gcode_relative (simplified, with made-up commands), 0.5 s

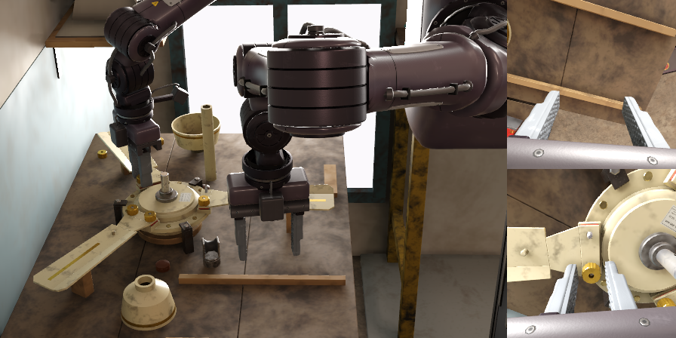R 595 -145 78, 0 0 -100, -55 84 0, 29. L 346 169 142, 0 -1 -100, -98 -18 0, 67. Base. Camera 290 1168 861, 6 -86 -50, -100 -6 -3

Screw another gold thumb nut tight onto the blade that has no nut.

T1 G91 G1 X-0.7 Y0.4 Z-0.6 A0.1 B0.2 C55.9 S28.7
